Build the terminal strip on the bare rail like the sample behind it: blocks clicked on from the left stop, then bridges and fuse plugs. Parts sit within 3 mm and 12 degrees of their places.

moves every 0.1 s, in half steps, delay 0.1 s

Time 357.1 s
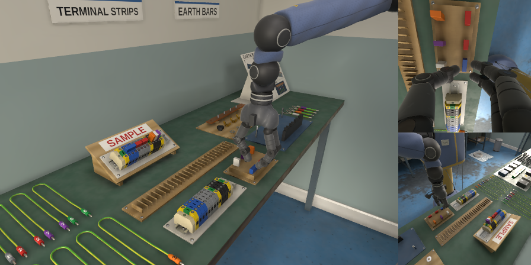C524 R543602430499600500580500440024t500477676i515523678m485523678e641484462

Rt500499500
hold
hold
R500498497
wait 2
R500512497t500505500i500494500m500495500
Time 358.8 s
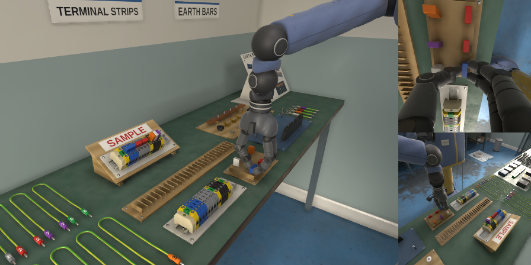C524 R543607430500600500580500440008t500484676i515515678m485515678e640486463

R489428484i500492497m500493497e504466488
R475440470t500510496i500491497m500492497
R460462457500500497500t500511496
R442480440498500496500t500512495i500490496m500491497
R432492427i500489496e398470497
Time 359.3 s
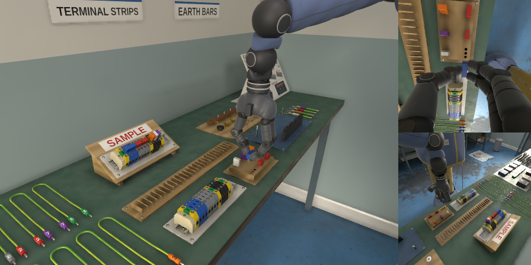C524 R538592425500600500580500440007t500484676i515514679m485514678e634476461

R429498422498500499500t500513495m500490496e394472494
R430498421498500499500t500514494i500488495e392478490
R430498423m500489495e399484487
R430498423497500500500e399488483
R429496422496500499500t500513494m500490496e399492480
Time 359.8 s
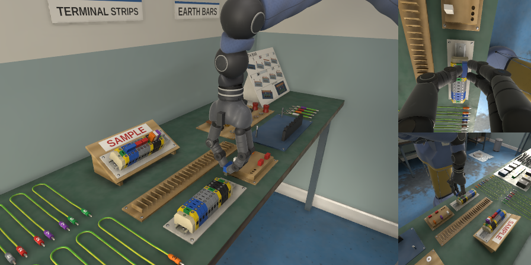C524 R518592404503600499580498440007t500485676i515514678m485514678e602468458

R430498423e400494476
R437500428e411496474
R445502437
R462514458t500515494i500487495m500489496
R481524478
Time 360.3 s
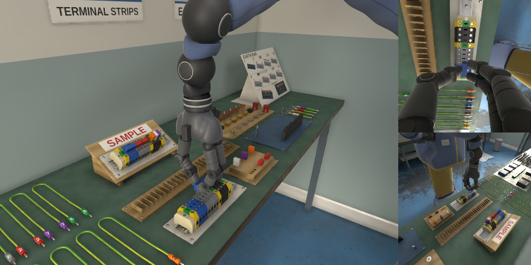C524 R500592385504600498580496440007t500485676i515514678m485514678e574464450

R495518491
R499508494
hold
R500498497
hold
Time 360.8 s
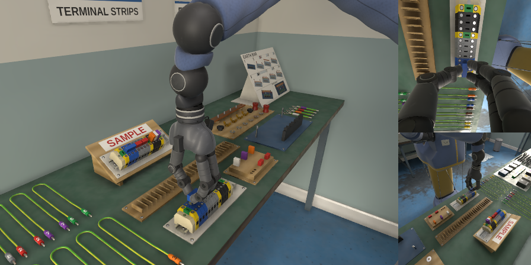C524 R497596382503600497580496440006t500485676i515514678m485514678e569467450

Rt500513494i500488495
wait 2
R502502497499502502500
R505504496498502503500
R505506496
R502508497t500515494i500487495m500488495
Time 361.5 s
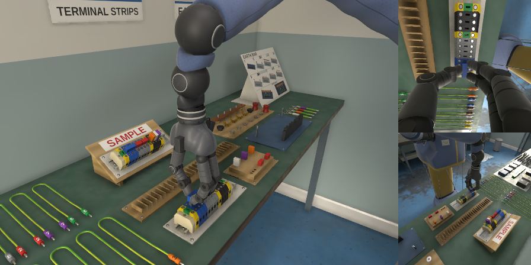C524 R498597382502600496580496440007t500485676i515514678m485514678e571469451

R500512497
R500514497
R501512498
R501508498
hold
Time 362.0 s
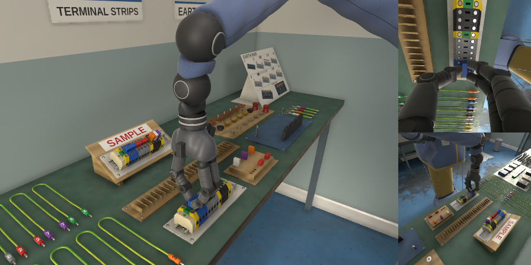C524 R498601382502600496580496440006t500485676i515514678m485514678e570471452

Rt500513494i500488495m500489495
hold
hold
R501504496t500507498i500494498m500494498
R500506497t500500501i500500501m500500501
R501502498t500498500i500502500m500501500
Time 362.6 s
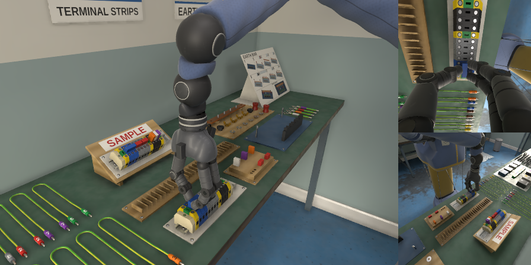C524 R498601382501600496580497440007t500485676i515514678m485514678e570472452

R501496498500500500500t500497500i500503500m500502500
R501480498t500496500i500504500m500503499e512486497
R506464502t500492500i500508500m500508500
R519466517m500506500
R535478537i500505499
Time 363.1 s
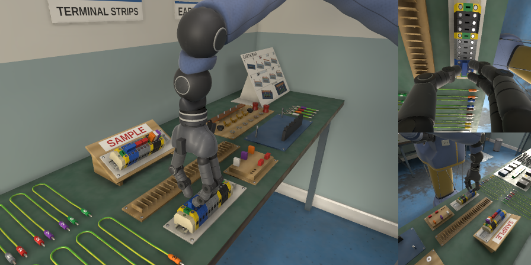C524 R498597383501600496580497440017t500480676i515519679m485519678e572468452

R551490555500492500500e582502525
R563496569502486501500e598506527
R567498574503482500500e604516529
R568498575503480500500e607518525
R568498575503480500500e611518520
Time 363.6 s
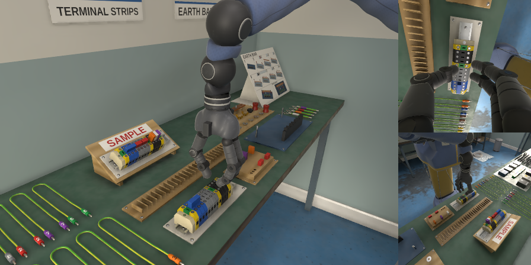C524 R513595399501600497585498447026t500475676i515524678m485523678e596469458

R570496577503478500500e613520514
R570498577503478500500e611524510
R568498575503480500500e611526507
R568498575503480500500e609532503
R568496575503480500500e605534498
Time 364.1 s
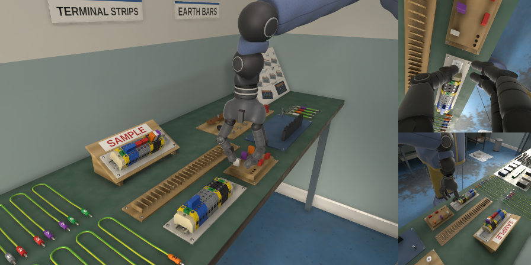C524 R532595421500600498594499466026t500475676i515524678m485523678e627475461

R565496573503480500500e598536495
R561498568503482500500e587536492
R547510551504488498500
R530520533504494498500
R513532515
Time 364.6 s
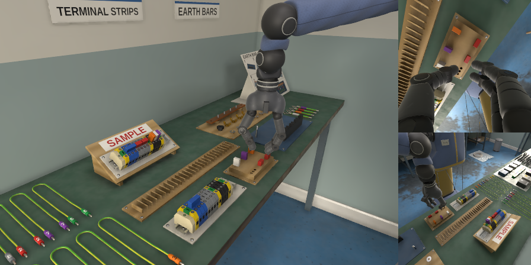C524 R550596440499600499598500482026t500475676i515524678m485523678e652484460

R503536502
R500526497
R500510497
hold
hold
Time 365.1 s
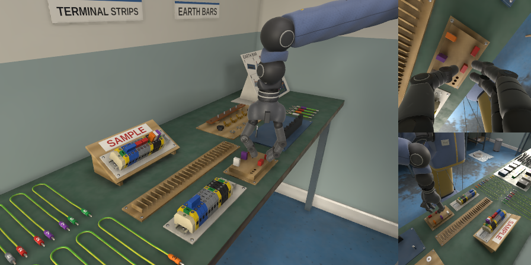C524 R552603442500600500598499483026t500475676i515524678m485523678e653488461

R500512497t500503500i500496500m500496500
R498526499t500510500i500489500m500495500e499512504
R498522499m500495500e502510504
R500510497t500504500i500495500m500495500e503510502
R500502497t500502500i500497500m500495500e509508502
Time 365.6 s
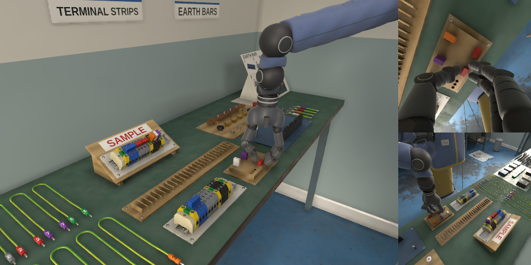C524 R551608443500600500598500483012t500483676i515516678m485519678e652489461

Rt500502499i500498499m500498499e507506500
Rt500506498i500495498m500496498
R500496497t500504499i500497499m500498499
R501478498t500504499i500497499m500498499
R500454497m500497499
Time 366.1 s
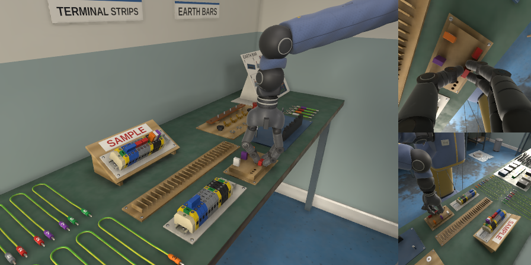C524 R551608443500600500598500483004t500487675i515511677m485515677e652490461

R495434491t500504498i500498499m500495498e512476491
R486426482t500505498i500497499m500494498e499468492
R471440465498500499500e471462495
R452464448t500505498i500497500m500493498e442458500
R436484433498500496500t500506498i500498500
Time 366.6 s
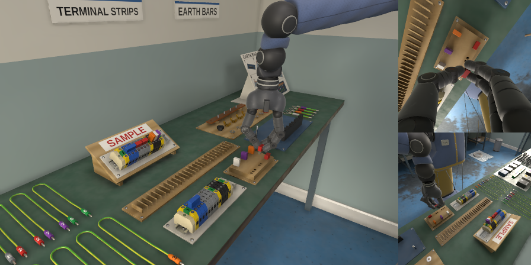C524 R548593439500600500598500483001t500489675i515508676m485515677e650482460

R429496422t500504499i500499500
R427498418497500498500t500503499i500501500m500495498e395472502
R428498417497502498500t500502500m500496499e393472498
R428496417497502498500t500502500i500502501m500497499e391478494
R425496417496500499500t500501500e393484491
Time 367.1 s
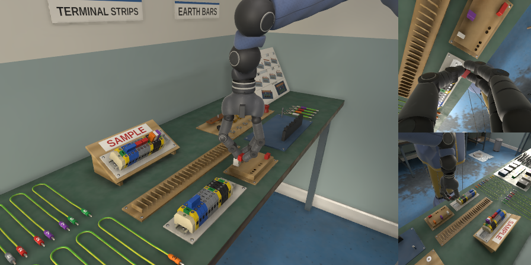C524 R529591419504600498598496482000t500488675i515507676m485515678e619471460

R427498418496500499500e395488485
R427498418i500501501e396488481
R430498423497500500500t500501500i500502501m500498500
R439502432t500500499
R458516453t500500499
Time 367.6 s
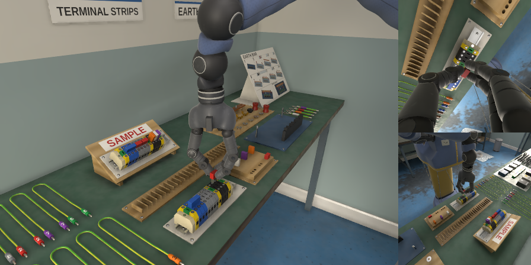C524 R508591397506600496598494482002t500488676i515509677m485515678e588465455

R478524473t500500499
R493518490t500500501i500501500
R500506497
Rt500502500
R500498497
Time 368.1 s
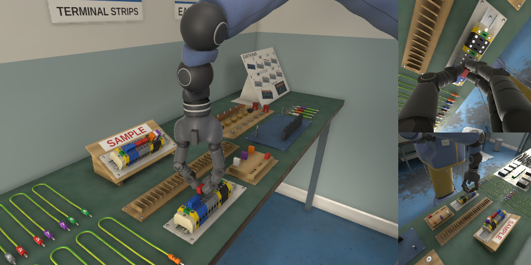C524 R502596390505600496598494482004t500486677i515511678m485515678e577468453

hold
hold
hold
R501502498497500498500
R501506498492498497500
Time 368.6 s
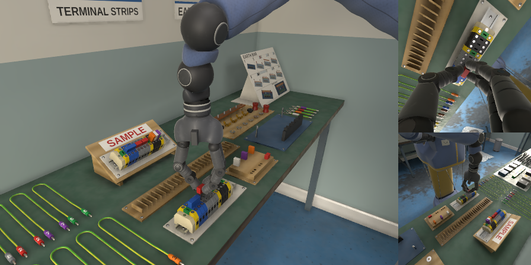C524 R502596390505600495598494482004t500487677i515511678m485515678e578468453

R500508500
R501508498e502502501
R501510496e497504500
R501512496
R501512498
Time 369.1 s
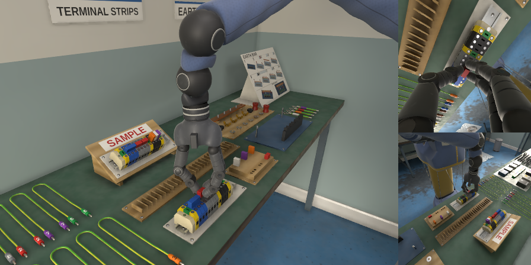C524 R502599390507599492598492483004t500487677i515511678m485515678e578470454

R500508500
Rt500501500
hold
hold
R501504498m500499500
R501506498m500499500
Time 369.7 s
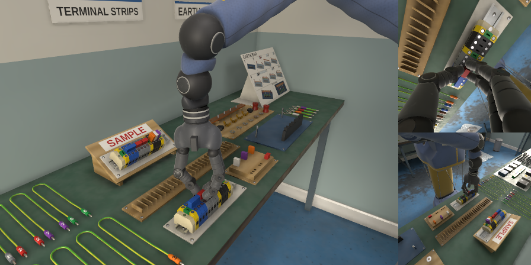C524 R502601390506600492598493483003t500488676i515511678m485515678e577471455

R502502497t500498500i500502500m500501500
R502496497t500496500i500503500m500503499
R503480500t500495500i500505500m500504499
R506464505t500491500i500509500m500508499
R524466521t500491500i500509500m500506500
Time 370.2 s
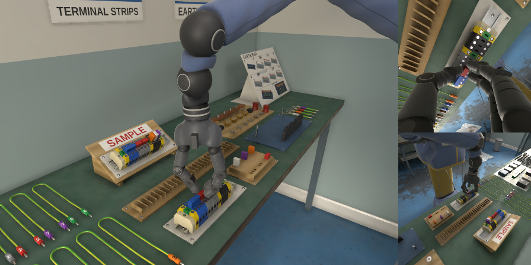C524 R502598391506599492598492483011t500484676i515515677m485519678e578471455

R541482539e565494514
R555494560502500501500e584502519
R565496573i500502500e601512523
R573498576504500501500e607518522
R574496577e612520518
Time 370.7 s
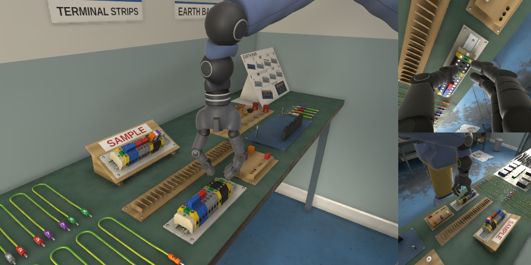C524 R516595406505600493598494483025t500476676i515523678m485524678e598470458

R573496576503500502500e614522512
R571498578505500504500e614524507
R571498578506500502500
R573498576506500502500
R571496578e608536495
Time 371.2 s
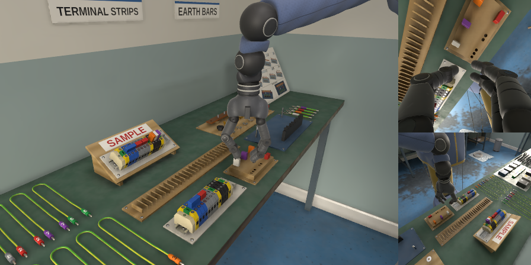C524 R537595428502600496598497483025t500476676i515523678m485524678e630476461

R571496578504500501500e601536490
R570496577506500502500e598542487
R565498570506500502500e589544486
R551508555
R533518536
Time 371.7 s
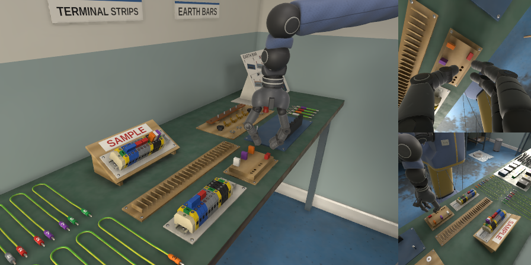C524 R556595449499600498599501483025t500476676i515523678m485524678e660487458

R515530517504500498500
R505538504
R500526497
R500508497
hold
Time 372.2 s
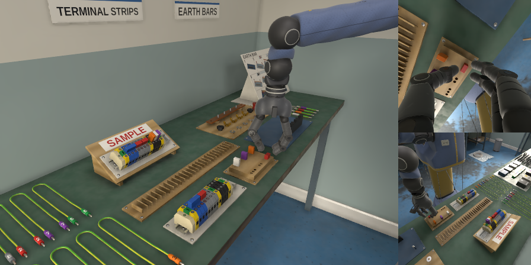C524 R559603453500600500599500483025t500476676i515523678m485524678e663493458

R501498498
R500498497
hold
hold
hold
R500510497t500507500i500493500m500492500
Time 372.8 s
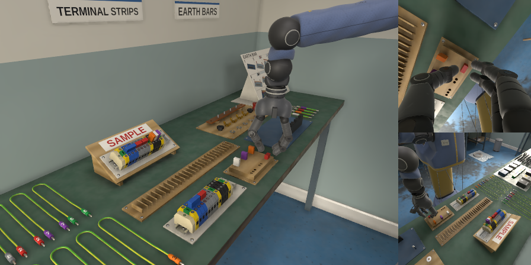C524 R559604453500600500599500483025t500476676i515523678m485524678e663493458

R498522499t500503500i500498500m500497500e498506503
R498520499t500516494i500488496m500487496
R498510496t500504500i500496500m500495500
R501504496t500501502
Rt500493503i500500502m500504501
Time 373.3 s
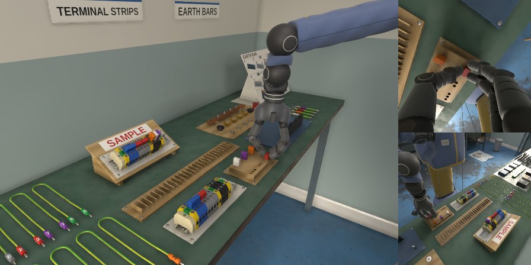C524 R559608453500600500599500483005t500487673i515515676m485515676e662493459

R501498498500502500500t500502499i500499500m500498499
R500494497t500519491i500486494m500485494
R500478497t500532483i500477489m500475489
R500458497t500529483i500478489m500474488
R496438492t500524487i500489496
